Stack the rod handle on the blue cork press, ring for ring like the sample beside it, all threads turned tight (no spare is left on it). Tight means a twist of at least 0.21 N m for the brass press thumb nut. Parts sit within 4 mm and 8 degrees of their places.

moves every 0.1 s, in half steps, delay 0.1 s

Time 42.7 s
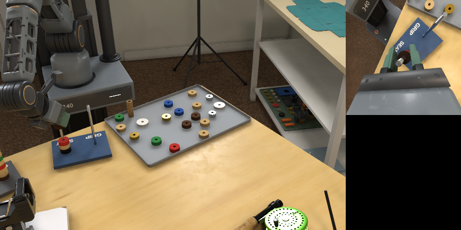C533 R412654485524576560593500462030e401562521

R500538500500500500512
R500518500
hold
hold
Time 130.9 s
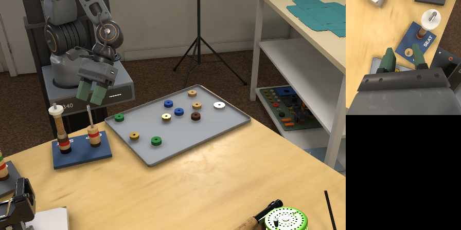C533 R435636486466576445415501553042e409544563

R595520504
R590542505
R585556504
R579564504
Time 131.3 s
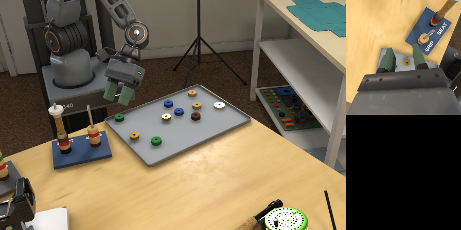C533 R455641487465576445415500553042e420547556

R576568504
R574568503
R566568504
R555564503
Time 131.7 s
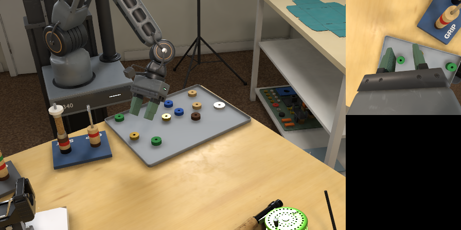C533 R471656488465576445415500553042e437555549

R533554501
R514542501
R504524499
hold
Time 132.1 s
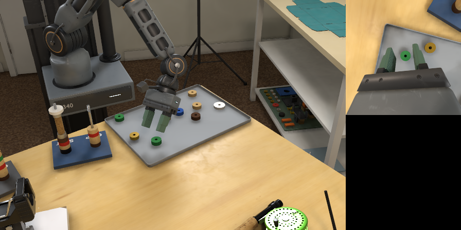C533 R477666488465576445415500553042e447563545

hold
hold
R498522501
R500544500
R500548500
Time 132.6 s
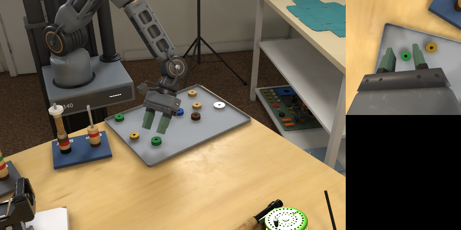C533 R477668488466576445415500553042e448565544

R500538500
R500522500
hold
hold
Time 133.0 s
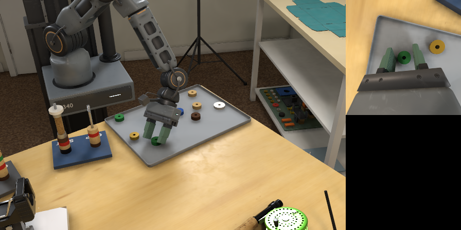C533 R477677488465576445415500553042e452570542

R500500500500500500494
R500500500
hold
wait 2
R500500500500500500494
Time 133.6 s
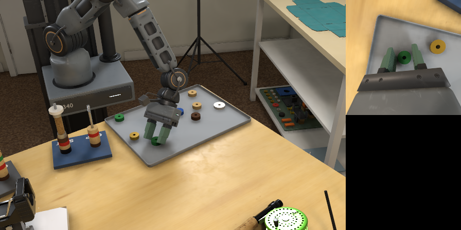C533 R477677488465576445415500553036e452570542

hold
R500500500500500500494
hold
R500500500500500500494
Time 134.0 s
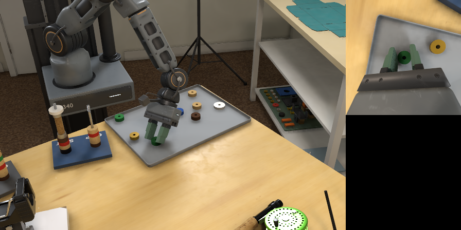C533 R477677488465576445415500553030e452570542

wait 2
R494476500
R487450500
R467428499
R449418496
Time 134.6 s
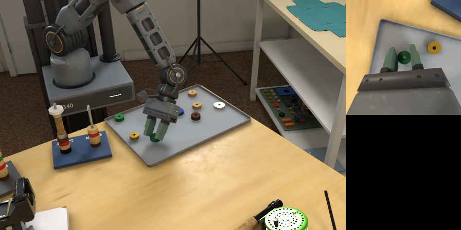C533 R475670488466576445415500553030e446563544

R436412496
R429412497
R428414495
R426416497
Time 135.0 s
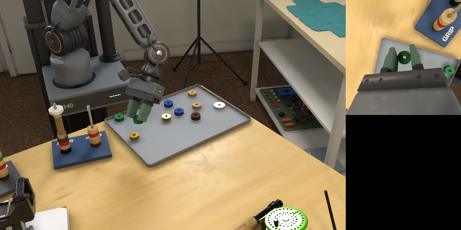C533 R464653487466576445415500553030e433553550

R420424495
R411436494
R404458495
R405480496
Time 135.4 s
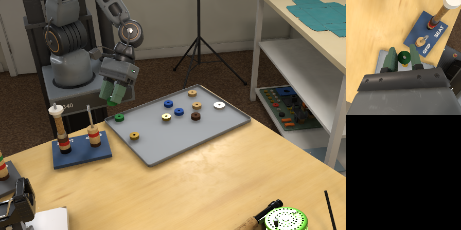C533 R446637486466576445415500553030e415545559

R431504496
R463522497
R487520498
hold
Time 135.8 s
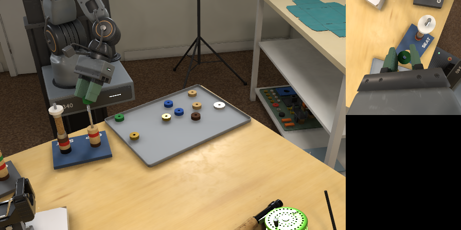C533 R431636486466576445415500553030e408543564

hold
R500500500
hold
R500504500
R500506500
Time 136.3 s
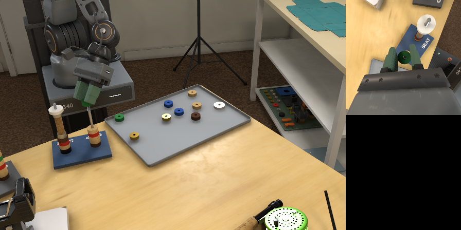C533 R431637486466576445415500553030e408543564

R500508500
R500510500
R500512500
R500510500
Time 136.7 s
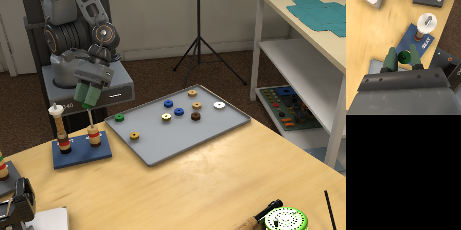C533 R431639486466576445415500553030e409544563

hold
R500502500
hold
hold
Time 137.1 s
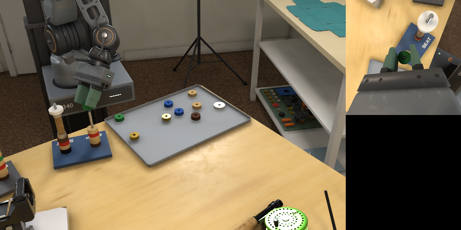C533 R431640486466576445415500553030e410544562

R500524500
R502550499
R502566499
R500568500
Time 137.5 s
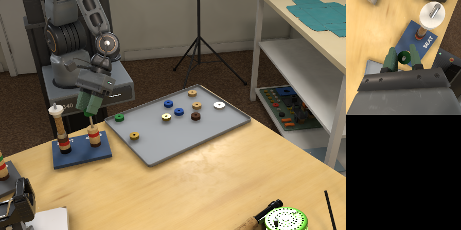C533 R431647486465576445415500553030e412545558

R500556500500500500504
R500538500500500500513
R500518500
hold
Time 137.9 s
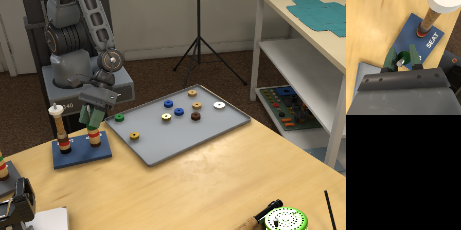C533 R431658486465576445415500553029e419548550

hold
hold
hold
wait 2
R500476500
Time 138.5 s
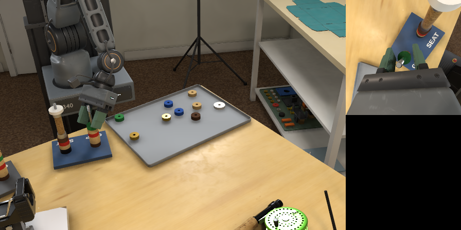C533 R431658486465576445415500553042e420548549

R501448502
R504420505
R513408510
R542432528
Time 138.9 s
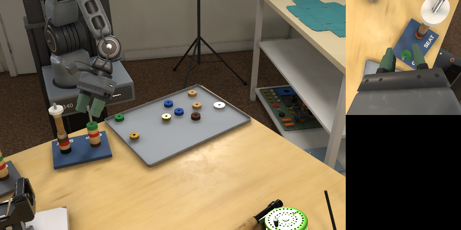C533 R432645486466576445415500553042e414545557

R571470547
R589504556
R592522559
R592532559502500499500
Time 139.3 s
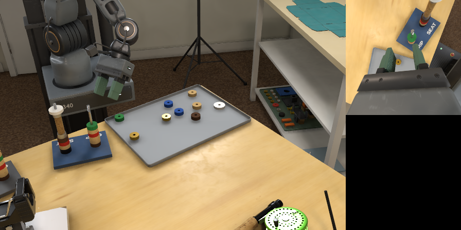C533 R447640496465576445415500553042e413544563

R593534558
R593534558
R594532559
R593532560
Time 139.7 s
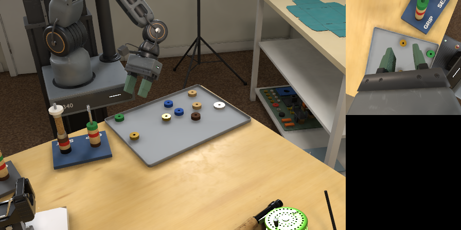C533 R467646509466576445415500553042e427548561

R593534560
R593534560
R593534560
R592534559
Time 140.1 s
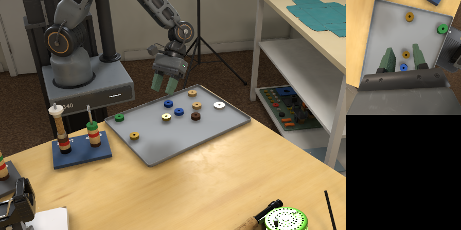C533 R487653522465576445415500553042e442555562

R593534558
R589534556
R579538551
R552544534
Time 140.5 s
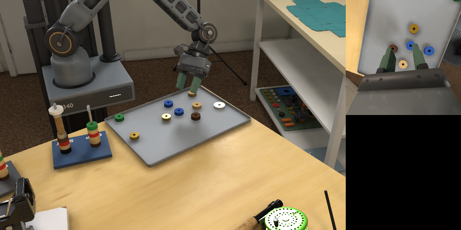C533 R506660534465576445415500553042e456566567

R526544515
R508528504
hold
hold
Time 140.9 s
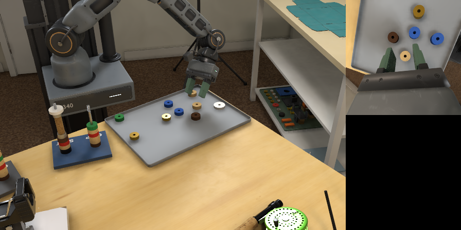C533 R511667537465576445415500553042e463574569

hold
R502524499
R502546499
R502548499
R502538499
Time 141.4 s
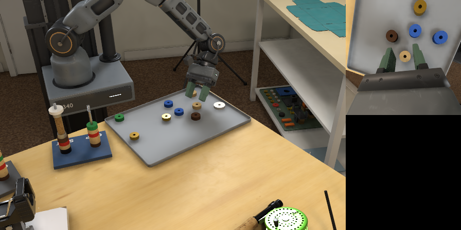C533 R512672537466576445415500553042e466576569

R500522500
hold
hold
R499500498500500500494
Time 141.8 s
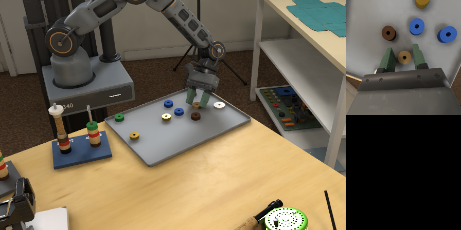C533 R512677537466576445415500553042e468580569

hold
hold
hold
R500500500500500500494
R500500500500500500494
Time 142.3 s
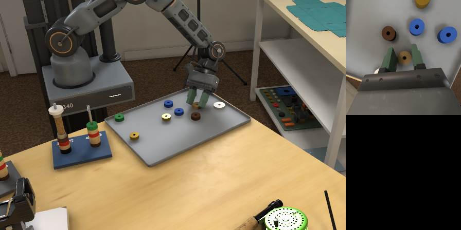C533 R512677537466576445415500553034e468580569

R500500500500500500494
R500500500500500500494
hold
hold
R500500500500500500494
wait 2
R496478498
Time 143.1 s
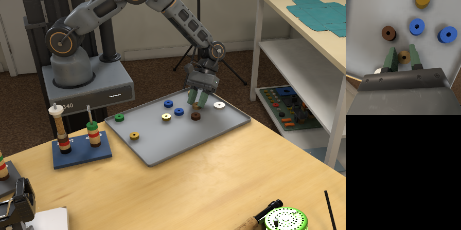C533 R512677537466576445415500553029e468580569

R486456493
R463442478
R442438462
R430438454
